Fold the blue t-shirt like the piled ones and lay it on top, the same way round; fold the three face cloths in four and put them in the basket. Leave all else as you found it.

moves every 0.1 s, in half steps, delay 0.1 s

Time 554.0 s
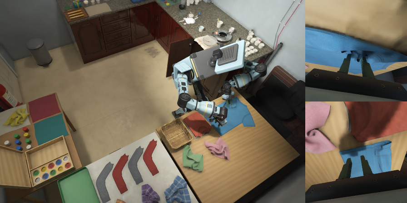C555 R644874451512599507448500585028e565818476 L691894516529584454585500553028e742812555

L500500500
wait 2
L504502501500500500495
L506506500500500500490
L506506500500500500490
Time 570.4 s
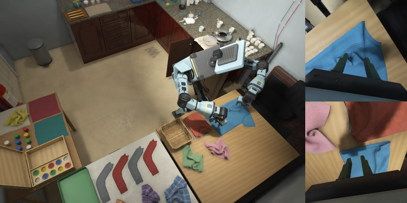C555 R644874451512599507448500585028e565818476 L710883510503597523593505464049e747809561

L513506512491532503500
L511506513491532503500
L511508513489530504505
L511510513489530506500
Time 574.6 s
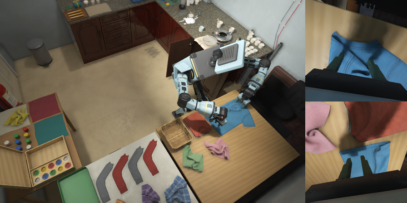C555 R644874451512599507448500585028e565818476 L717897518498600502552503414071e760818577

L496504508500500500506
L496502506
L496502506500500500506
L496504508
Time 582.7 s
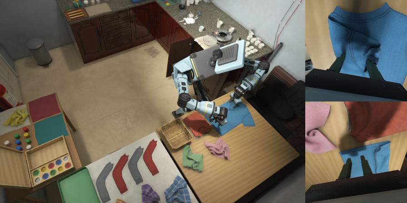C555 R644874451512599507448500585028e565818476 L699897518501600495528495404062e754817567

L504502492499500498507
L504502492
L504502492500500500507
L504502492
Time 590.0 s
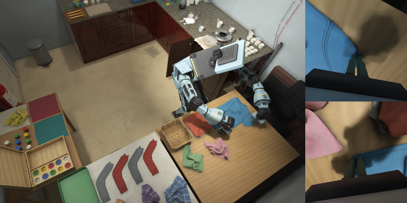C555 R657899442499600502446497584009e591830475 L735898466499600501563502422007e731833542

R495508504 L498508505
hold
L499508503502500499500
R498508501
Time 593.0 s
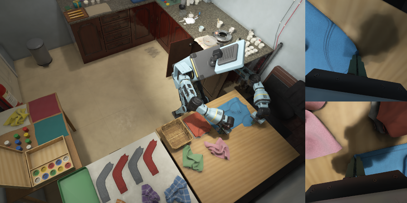C555 R656899442499600502446498584004e590830475 L734898467498600501562502422002e733833543

R498508501
L501508502
hold
hold
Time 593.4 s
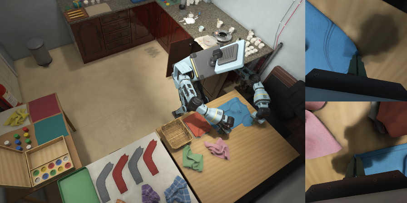C555 R656899442499600502446498584004e590830475 L735898467498600501562502422002e733833543

hold
R498510501
hold
R498508501
L498510501
hold
hold
L501508502
hold
R498510501
hold
R498508501
L500510500
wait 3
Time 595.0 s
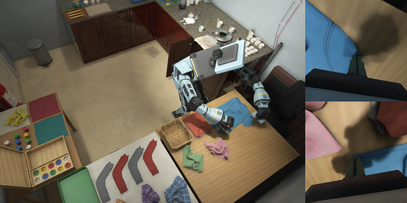C555 R656899442499600502446498584004e590830475 L735898467498600501562502422002e733833543

R498510501 L499508503
hold
hold
R498506501 L499500503
R498502501498500501500 L499492503500500500500
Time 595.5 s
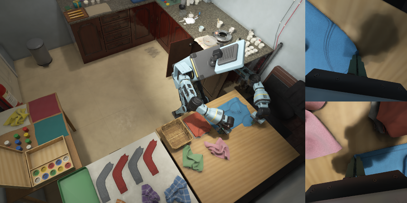C555 R656899442499600502446498584004e590830475 L734898467498600501562502422002e733833543

R497498503495500498500 L497480503497500499500
R495492504494500496500 L496466506497500497500
R495486504492500496500 L493458511496502495500
R498482505492500495500 L492456514496502495500
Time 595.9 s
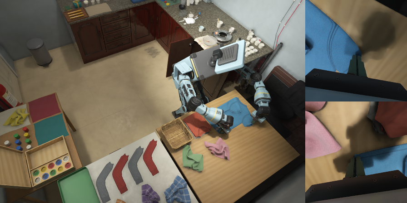C555 R656898443501600499446501584004e587829475 L734894468500600500562500422002e736830545

R496480506492500495500 L490452519494502496500
R494480507489500493500 L486450520494502496500e525456529
R493482509487500494500 L484452525494502496500
R493484511489500493500 L482458528493502494500
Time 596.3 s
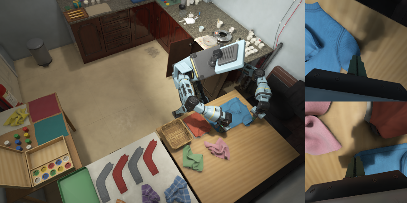C555 R655894444505600492446509583004e581826474 L731883472503600496560494421002e741822551

R491484512488500491500 L479466531493504492500
R492486514486500492500 L476470534495504491500
R488488515486500492500 L473472542495504491500
R487488517488500491500 L470474547494504489500e514462531
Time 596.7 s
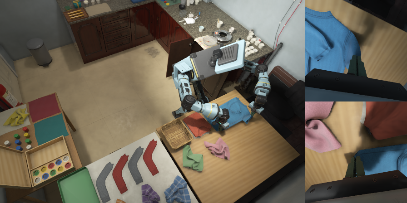C555 R653891447511598483447520582004e574823474 L727875479509599491558487420002e746815557

R488490519488500491500e470484505 L467476550494504489500
R488492519487500494500 L465480551496504489500
R487494517487500494500 L468486552496504489500
R489496517488500491500 L467494550496504489500
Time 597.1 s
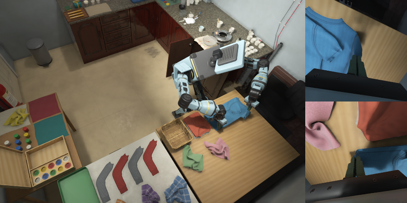C555 R651889451517595474448531580004e567820475 L720870490517597486554479419002e748807564

R488502515488500491500 L470502545494504489500
R490504514486500492500 L471508543494504489500
R491506512486500492500 L472516544496506489500
R491508512486500492500 L472522544496504489500e504508499
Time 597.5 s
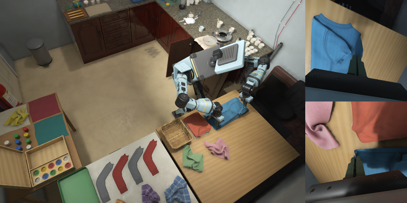C555 R648889454522591465450542576004e562820476 L713870500525595481549470418002e750804568

R491510512486502492500 L473526542494504489500e504516494
R491510512488500491500 L476528539494504489500e497508491
R491512512488500491500 L476530534494504489500
R493512509486500492500 L477530532494504489500
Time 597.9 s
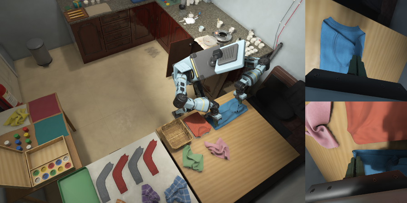C555 R647890457528586456453552572004e558821476 L707876509532592476544463418002e750806567

R495510508487500494500 L481534528497506491500
R495512508489500493500 L484538527497506491500
R496512506489500493500 L485538523497504491500
R496512506492500495500 L486536520497504492500
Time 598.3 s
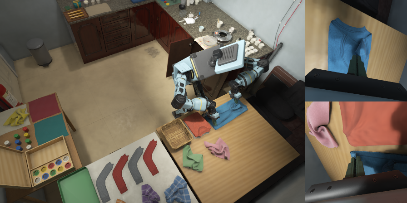C555 R645893459533580449456561567004e555825476 L703883516538588471538457418002e747807563

R498510505492500495500e500506500 L490532514498504494500
R499508503494500496500e500504500 L493528511496502495500
R499506503495500498500 L495520508496502495500
R497506503497500497500 L496516506
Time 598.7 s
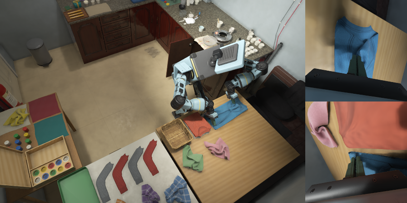C555 R645895460536575445459566563004e554827476 L701890519542585468534453418002e745811558

L497508503
hold
L500500500
hold
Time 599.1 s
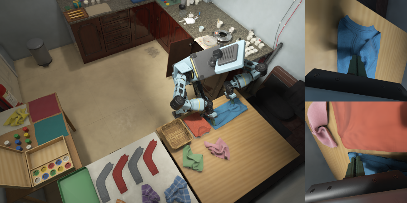C555 R644896461537574444460568562004e554828476 L700892520542584467533452418002e744812557

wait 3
L499500503499500498500
R498500501498502501500 L496502506497502497500
R497500503 L495504508
L495504510497502499500
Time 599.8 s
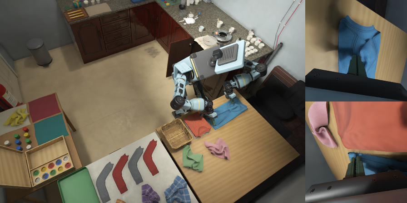C555 R644896461536573443460568562004e554828476 L700892521543583466531451419002e743812556

R497500503 L495502508495502498500e491498493
L496502506e489492493
L497500503e492494496
L499500503e497500499
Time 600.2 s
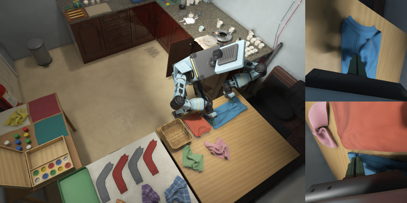C555 R644896461536573443460568562004e554828476 L699893522544582464530448420002e742812555

Le500500500
hold
hold
R501500502500500500508 L500500500500500500510
R501500502503500501514 L500500500503498501516
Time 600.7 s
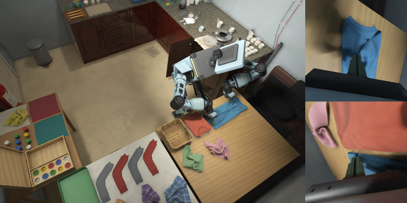C555 R644896461536573443460568562004e554828476 L699893522544582464530449420002e742812555

R499498503506500504500 L499500503505498502500
R497498503508500505500 L499500504506498504500
R498498505510500505500 L498498505506498504500
R496498508513500506500 L495496508508498505500
